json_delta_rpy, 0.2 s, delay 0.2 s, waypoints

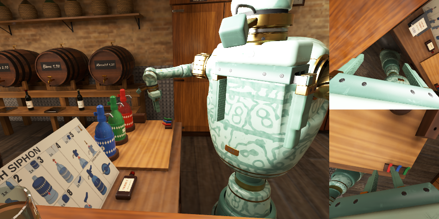R 122 -561 158, -13 5 -99, -24 -97 -1, 34. L 427 222 409, 0 0 -100, 0 -100 0, 110. Base. Camera 686 374 531, -52 -79 -33, -83 56 -4

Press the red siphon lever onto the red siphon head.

{"right": {"position": {"x": -62.3, "y": 6.1, "z": -55.0}, "rotation": {"roll": -0.3, "pitch": 2.0, "yaw": -22.6}, "grip": 0.29}, "left": {"position": {"x": 0.4, "y": -0.5, "z": -0.4}, "rotation": {"roll": -0.1, "pitch": 0.2, "yaw": 0.1}}, "base": {"forward": 0.2, "left": 0.1, "turn_left": 0.0}}
